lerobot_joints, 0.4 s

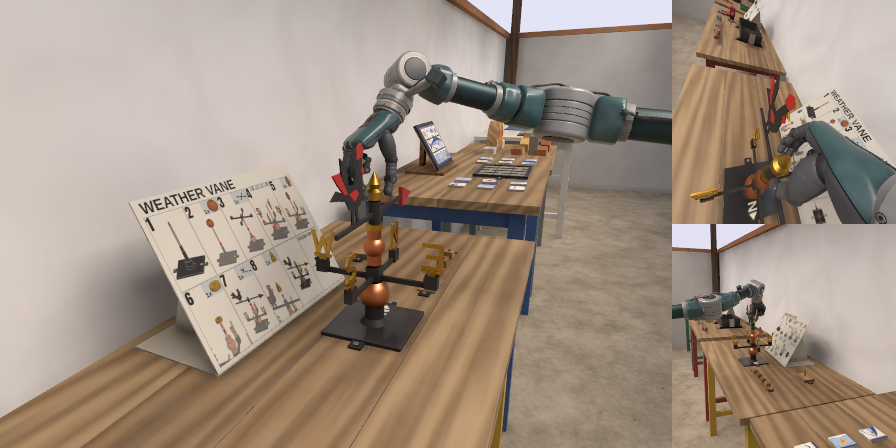R joints 96 15 -75 42 101 -72 -14, 721 -10 256, -14 14 -98, 72 69 0, 37, tips 15 21 124, 24 73 126, 7 73 125, -10 41 66, -22 40 58. Torso joints 609. Base. Camera 572 777 429, 26 -93 -28, -96 -26 -2
{"j1.pos": 95.5, "j2.pos": 15.5, "j3.pos": -74.8, "j4.pos": 42.1, "j5.pos": 101.3, "j6.pos": -72.1, "j7.pos": -14.2, "grip.pos": 39, "thumb_x.pos": 14.8, "thumb_y.pos": 20.8, "thumb_z.pos": 124.2, "index_x.pos": 24.1, "index_y.pos": 73.4, "index_z.pos": 125.7, "middle_x.pos": 6.6, "middle_y.pos": 73.3, "middle_z.pos": 125.3, "ring_x.pos": -9.9, "ring_y.pos": 40.8, "ring_z.pos": 65.9, "little_x.pos": -21.9, "little_y.pos": 39.7, "little_z.pos": 58.0, "t1.pos": 609.0, "forward.pos": 0.0, "left.pos": 0.0, "turn_left.pos": 0.0}

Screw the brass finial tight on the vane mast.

{"j1.pos": 95.5, "j2.pos": 15.6, "j3.pos": -74.9, "j4.pos": 42.4, "j5.pos": 101.0, "j6.pos": -71.8, "j7.pos": -14.0, "grip.pos": 32, "thumb_x.pos": 14.8, "thumb_y.pos": 25.8, "thumb_z.pos": 124.2, "index_x.pos": 24.0, "index_y.pos": 66.9, "index_z.pos": 125.7, "middle_x.pos": 6.6, "middle_y.pos": 67.8, "middle_z.pos": 125.3, "ring_x.pos": -9.9, "ring_y.pos": 39.9, "ring_z.pos": 66.0, "little_x.pos": -20.9, "little_y.pos": 38.8, "little_z.pos": 59.9, "t1.pos": 609.0, "forward.pos": 0.0, "left.pos": -0.1, "turn_left.pos": 0.0}
